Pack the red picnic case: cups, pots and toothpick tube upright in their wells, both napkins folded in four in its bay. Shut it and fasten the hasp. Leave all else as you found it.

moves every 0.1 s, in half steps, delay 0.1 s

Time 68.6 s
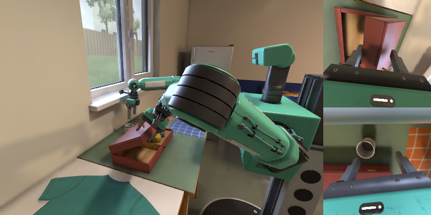C518 R450597491490600502517500599086e547541505 L481587415447582520422443527066e522515316

R494500484
R502500499
hold
hold
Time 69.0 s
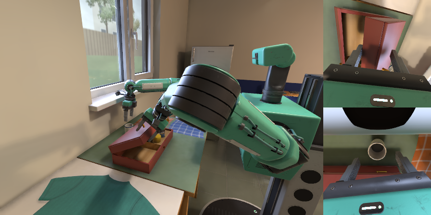C518 R448597488490599502517500599086e546542503 L481587415447582519422443528066e522515316

hold
hold
R504496502
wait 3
R503524500500500500495
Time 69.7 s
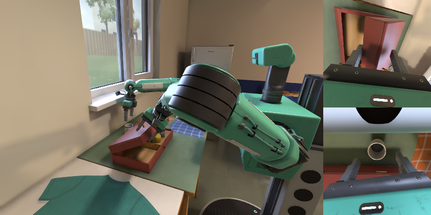C518 R448597488490599502517500599086e546542503 L481587415447582519422443528066e522515316

R501550502500500500492
R500560503
R500558500
R503552500
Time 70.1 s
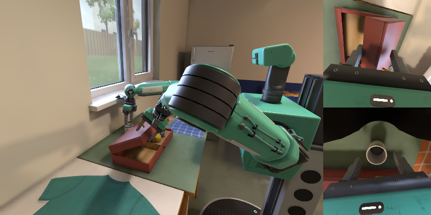C518 R448608488490600502517500599078e544548504 L481587415447583519422444528066e522515316

R503542500
R503522500
hold
hold
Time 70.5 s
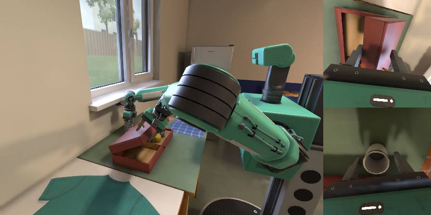C518 R447615488490599502517500599078e544551505 L481587415447583519422444528066e522515316

R504498502498500501469
hold
hold
hold
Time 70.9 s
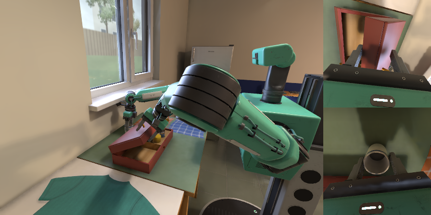C518 R448615488490599501517500599055e544551505 L481587415447582519422443528066e522515316

hold
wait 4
R502498499
hold
hold
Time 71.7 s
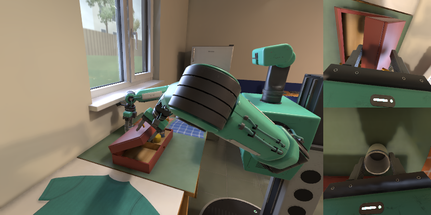C518 R447615487490599501517500599055e544551505 L481587415447582519422443528066e522515316

hold
R504468502
R508438509
R518430540
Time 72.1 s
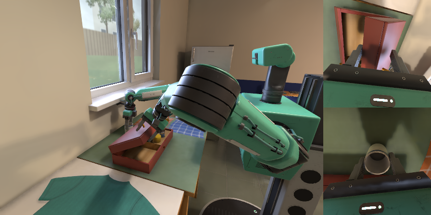C518 R448609488490599501517500599055e545548505 L481587415447583519422444528066e522515316

R528442573e525464544 L500494503500500500495
R534454595500500500500 L485474510497500497500
R536464601 L466452516496500493494
R540468602 L449438520495500488500
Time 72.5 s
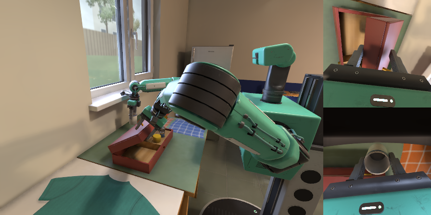C518 R454599506489599502517500599055e552540518 L477582416449584518421446529055e522514318

R544468597 L434436525493500482497
R555468577 L424442528492500475500
R566474552 L420454529491500471500
R572478522e557468554 L417466529489498472500
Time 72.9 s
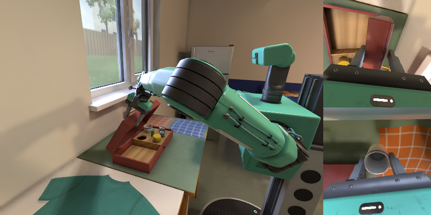C518 R466593523489599502517500599055e564535533 L461570422466593513412463532053e517514329

R572484498e556468544 L414476532489498472503
R571488484e550474536 L415486530491500474500
R566490475 L417496529491500474500
R562492465 L429504524492500478500
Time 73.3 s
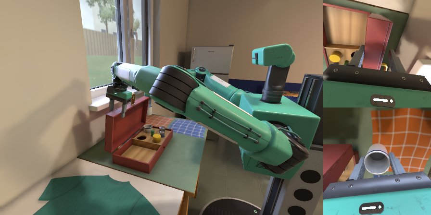C518 R481591521489599501517500599055e577528543 L443567429487599505407486534056e509520354

R555492453 L443506520494500484500
R535490430 L467504507496498493500
R513492407e475482468 L490500501499498498500
R490494393e456484448
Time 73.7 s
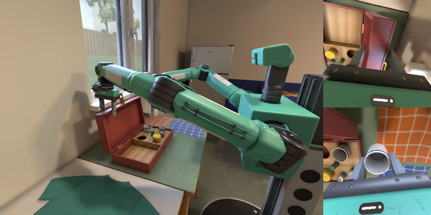C518 R488590507490599501517501599055e579524542 L435568432496600502406495534056e506527369

R473496389e441492437
R466500392500498500500e437500433
R464500394e439502429 L502498499
R464498394e442506423
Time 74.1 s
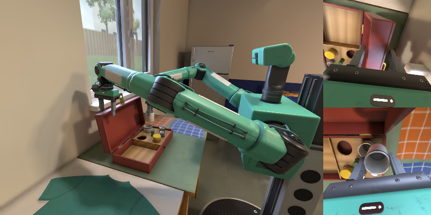C518 R481590484490600502516500599055e567522528 L434568432495600502406495533056e506527369

R466496392e445508421
R471504401e450514427
R477516415e457518434
R490530443
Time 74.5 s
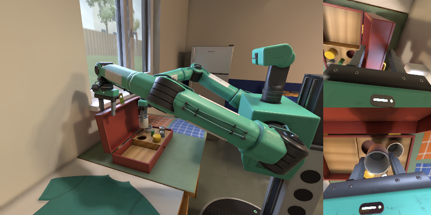C518 R474592462490599502516500599055e556524512 L434568431495600502406495533056e507527369

R502542472
R506532492
hold
hold
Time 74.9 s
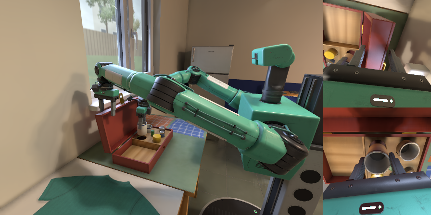C518 R474598459490599502516500599055e554526510 L434568432495600502406495533056e507527369

hold
R500514503
R497528503
R498532501
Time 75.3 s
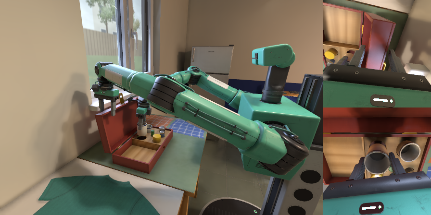C518 R474601459490599501516500599055e554528511 L434568431495600502406495533056e507527369

R501526502
R503526500
R503530500
R503536500
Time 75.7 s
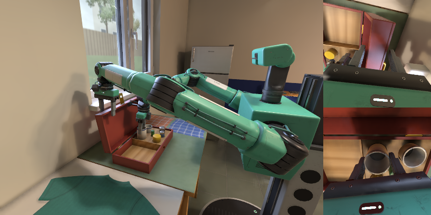C518 R474608459490599501516500599055e552531511 L435568431495600502406495533056e507527369

R501536502
R503522500e492510494
hold
hold
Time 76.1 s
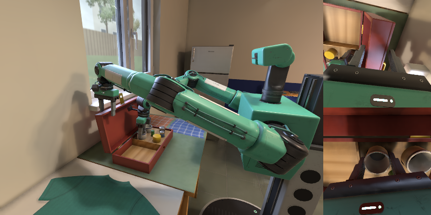C518 R474613459490599502516500599055e551533511 L434568432495600502406495533056e506527369

hold
R501498502500500500510 L501470502
R501492502 L504440499
R503468500 L528430492
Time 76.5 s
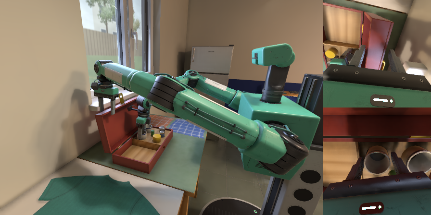C518 R473613459490599502516500599065e551533511 L434562431495600502406495533056e508525372

R505440503 L555440482
R518422518 L580464471e519452421
R533422538 L600492469
R549450563 L610512484
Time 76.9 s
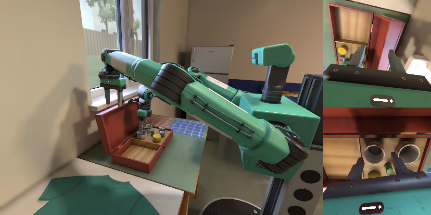C518 R477598463490599502516500599065e557526515 L450555426494600502406494533056e512515355

R563482583e555478574 L609522504502502496500
R568498592 L601532532503502495500
R568498589 L594538551506502495497
R570500588 L589542561506502495500e499500514
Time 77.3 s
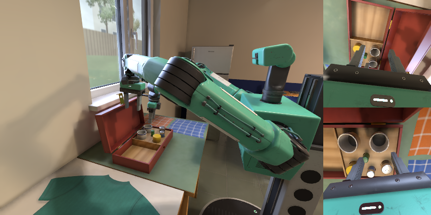C518 R491596481490599501516500599065e571522533 L472561432497600505406495535053e514513346

R573500585500504500497e573496569 L586544563506502495500e497498527
R576502580499522498500e573496564 L584542565506502495500
R578504575493540495497e574502558 L584542565506502495500
R578510573491554492500e575506554 L582542564507502496500
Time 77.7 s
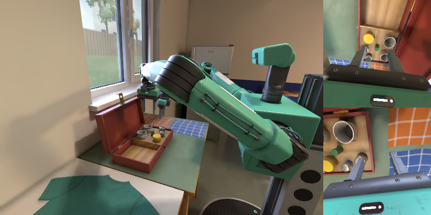C518 R507597499491600500531503595059e588521548 L490571446500600509407497536053e514512351

R580512568491562492497e577512553 L582544564507502496496
R582512564489566494500e581534560 L582542562506500495500
R583512566489566494500e583548560 L582542562506502495500
R583514566489564494500e589558558 L582542564506502495500
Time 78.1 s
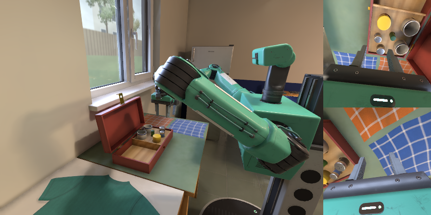C518 R525600514494600495572508569056e607527561 L508581460503599513407498537049e513513361

R582514564489564494494e594560551 L583542563507502496497
R583514563488566492500e596568544 L582542562507502496500
R583512563489566491500e598566534 L581542560506502495500
R583514563491564492500e602558523 L578546563505502496500
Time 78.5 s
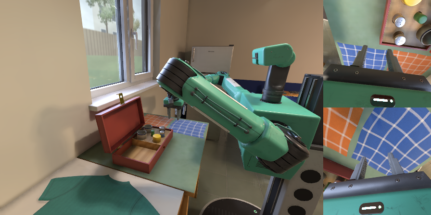C518 R543604528495599488596508525050e630542571 L525591474507598517407500538046e514514375

R580514563489564494495e604566516 L573550564506502498500
R582512562489564494500 L566554565
R578512560491562492500 L558556564
R563510549492550494500 L544548552
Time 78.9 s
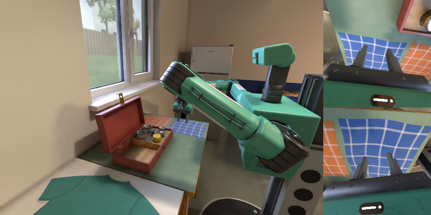C518 R560607541493598483597503477045e654557572 L540603489508598519408500539046e517519393

R544506533493536495500 L531536536
R523502515497518497500 L516518518
hold
hold
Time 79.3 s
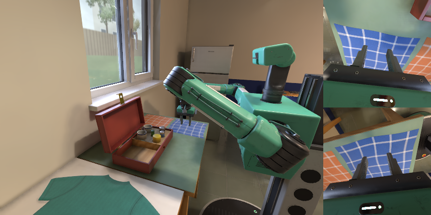C518 R566608546492598480592500461045e661563571 L544608494508598519408500539046e519522399

hold
hold
hold
hold
R499496496 L499496496
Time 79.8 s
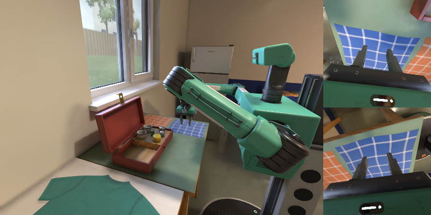C518 R566608546492598481592500461045e661563571 L544608494508598519408500539046e519522399

hold
L500498497
R502498499
hold
R502510499 L502510499
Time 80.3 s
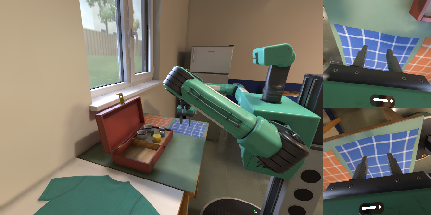C518 R566608546492598481592500461045e661562571 L543608494508598519408500539046e519522399

R499530498 L503530500500498500500
R497550500500498500500 L504550505
R496562498 L504562507500498500500
R497558500503498500500 L504560505500498500500
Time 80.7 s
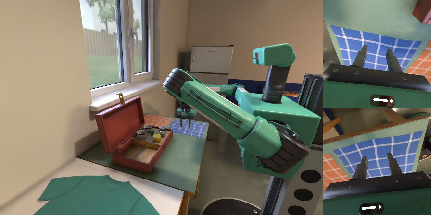C518 R565617546492598480593500462045e661563572 L544616495508598519407500538046e519526403

R499542498 L503544500
R500528497 L503528497
R503522497 L503522497
R502516499 L502518499e503508510
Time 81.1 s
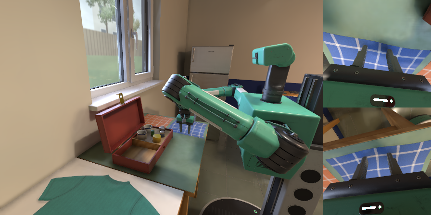C518 R564626546492598481593500463045e660564572 L544625496508598519407500537046e518530405

L502512499500500500497
R502506499499500498497
hold
hold
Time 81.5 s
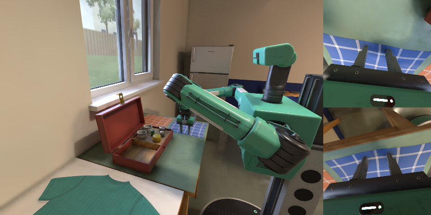C518 R564626546492598481593501463043e660564572 L544625496507598520407499537043e519529406

hold
hold
R503506497499500498490 L502512496499500498490
R502506496500500500490 L502510496499500498490
R500506494500500500490 L500508494499500498490
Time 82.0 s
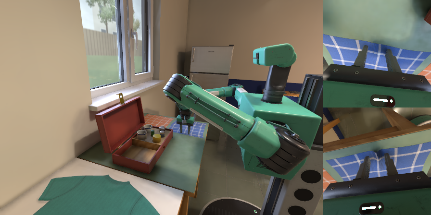C518 R564626546492598481593501463033e660564572 L544625496507598520407499537033e519529406

R500506494499500498490 L502508493500500497490
R500506494499500498490 L502506493500500497490
R500506494499500498490 L502506493499500498490
R502506496500500500493 L500506494500500500492
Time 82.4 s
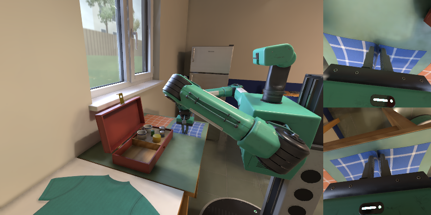C518 R564626546492598481593501463014e659564572 L544625496508598520407500537014e518529405

R502506496500500500493 L502506493500500500493
hold
L500506497497500500495
hold
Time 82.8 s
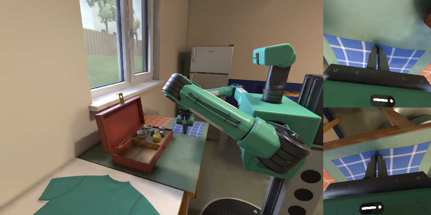C518 R564626546492598482593501463005e659564572 L544625495508598520407500537002e518529405

hold
R506480495 L503482495
R513454491 L510458494
R535432486500500500495 L531438490
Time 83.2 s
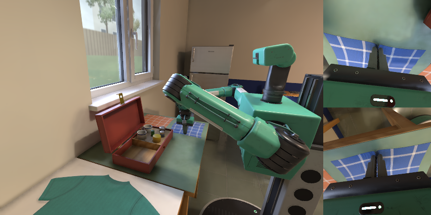C518 R565624545492598481593500463003e661564572 L544623495508598519407500537002e519527404

R562422481500498500500 L554432483500498500500
R580416476498496501500 L571428478500496500500
R588416474 L581426478
R596426470499498498500 L586428474500498500500e539440493
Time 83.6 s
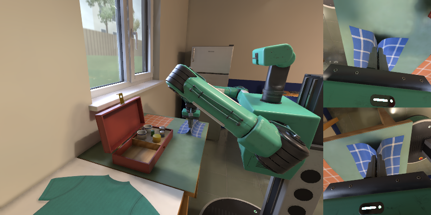C518 R578607541491598481594501465002e674573567 L557608491507598519406500535002e525515401

R602438465 L590436470500496500500e543442495
R609460461499498498500 L596448468e543450498
R605486463e573546453 L599466465e544458505
R566534475e576510453 L587500470e539472514
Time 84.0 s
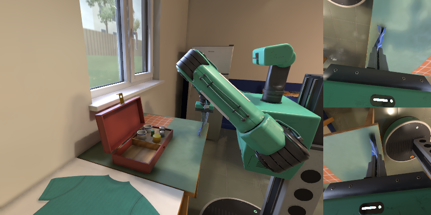C518 R600597534491598481594502466002e689585559 L577596485506598520406499533002e535503400

R518572493500500494500e551482470 L564532477500500497500e528492526
R464568513495500485500e480456520 L519556492499500493500e499520530
R421544525492500478500e412436560 L477566507497500490500
R398530532492500472500 L438552519494500481500
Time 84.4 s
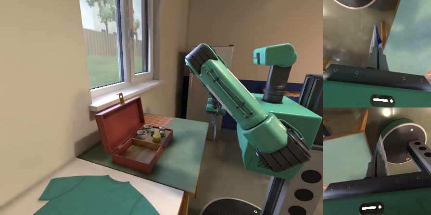C518 R600609534499598478594493466002e685576562 L586604482509598519406502533002e535506405

R397524533491500471500 L416530528492500475500
R404526530489500472500 L407520530491500474500
R411532529491500474500 L411522529491500474500
R414536529492500475500e364460519 L416528528492500475500
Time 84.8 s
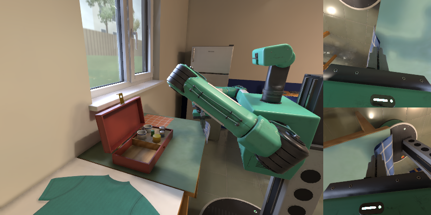C518 R579615542521593470590470467002e656564573 L568611489527595512408522533002e517528402

R416538528492500475500e363462509 L417534526492500475500
R430530523493500480500 L420538527492500475500
R449522515494500484510 L424538525492500475500
R474508507496500493509 L440528520493500480500
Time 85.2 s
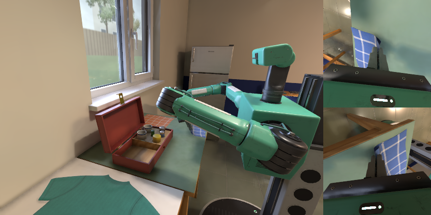C518 R562623548537586465582452470002e631559574 L550619495546589506414542530002e511549403

R493496501500500500516 L458520512495500485510
R503490497501500502500 L480506507498500494509
R502486499 L496496501500500500511
R491464505 L500492497
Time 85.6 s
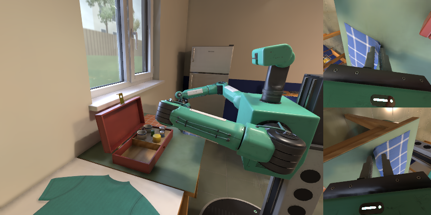C518 R560623549539585464582450470021e630559574 L542623498554584503419551529011e511555405

R482444510501496502512 L497490497
R492450494501474510500 L487470498
R508468472499450520512 L477450491500500503505e502472496
R517480459498440523500 L474438464500502516500e498436473
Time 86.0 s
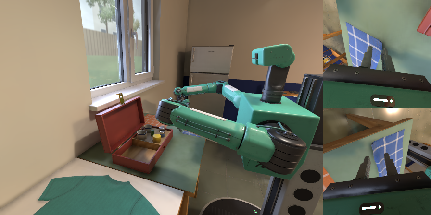C518 R558614549539587469587455482043e629556573 L539618498553585503418550529027e511552404

R519484452498436525512 L480436433499502530507
R519486449498436525500e513492500 L484438414498504541500
R519486449498436525512 L487442408498504544506
R518486450498436525500 L487444408498504544500
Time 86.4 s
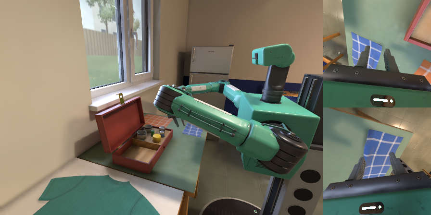C518 R562611539532594486592472527067e633555573 L535605483531595502410529531040e511529390

R515488450498436525512 L487446411498504541504
R514486449498436525500 L493454427497504534500
R515486447500436524512 L494466447498504525500
R515486447498436523500 L497482471498502513500e517470486
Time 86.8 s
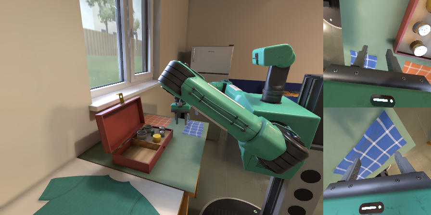C518 R565609528517598498572489569091e637556574 L533595466504600501406503533044e517512378

R515486450498440523506
R510488460499450520500e520498501
R508492469498464513500e510496499 L502500499500500500500
R504494480498482507500
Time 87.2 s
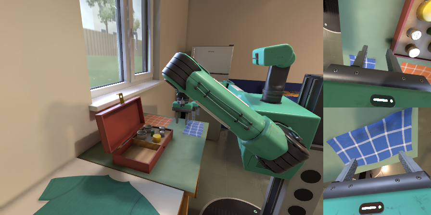C518 R568606519502600501539498592099e641556574 L532593464500600500406500534044e518510377

hold
R502498499500500500500
hold
R502502499500500500500
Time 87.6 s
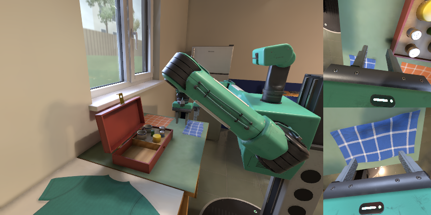C518 R568606517500600501534500594099e641556574 L532594464500600500406500534044e518510377

R499524498500498500500
R494548500500496500500
R492566499500496500500
R492570499500496500500
